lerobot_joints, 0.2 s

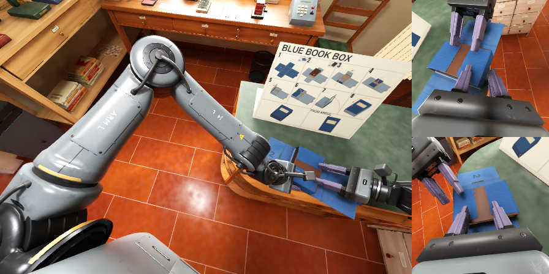R joints 104 64 -125 93 -30 48 -131, 515 -269 889, 4 81 -59, 100 -5 0, 51. L joints 102 5 -119 106 -15 -25 -83, 447 -204 885, 36 -71 -61, -93 -24 -27, 40. Torso joints 308. Base. Camera 212 32 1419, 36 22 -91, 52 -85 0
{"right_j1.pos": 104.3, "right_j2.pos": 64.2, "right_j3.pos": -124.7, "right_j4.pos": 92.7, "right_j5.pos": -30.0, "right_j6.pos": 48.5, "right_j7.pos": -130.8, "right_grip.pos": 55, "left_j1.pos": 102.0, "left_j2.pos": 4.7, "left_j3.pos": -119.0, "left_j4.pos": 106.1, "left_j5.pos": -15.3, "left_j6.pos": -25.1, "left_j7.pos": -82.7, "left_grip.pos": 42, "t1.pos": 308.4, "forward.pos": 0.0, "left.pos": 0.0, "turn_left.pos": 0.0}

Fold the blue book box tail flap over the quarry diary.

{"right_j1.pos": 104.6, "right_j2.pos": 64.3, "right_j3.pos": -124.8, "right_j4.pos": 93.0, "right_j5.pos": -30.4, "right_j6.pos": 48.1, "right_j7.pos": -130.8, "right_grip.pos": 55, "left_j1.pos": 102.3, "left_j2.pos": 4.2, "left_j3.pos": -119.9, "left_j4.pos": 106.1, "left_j5.pos": -14.4, "left_j6.pos": -25.2, "left_j7.pos": -82.3, "left_grip.pos": 42, "t1.pos": 309.4, "forward.pos": 0.0, "left.pos": 0.0, "turn_left.pos": 0.0}
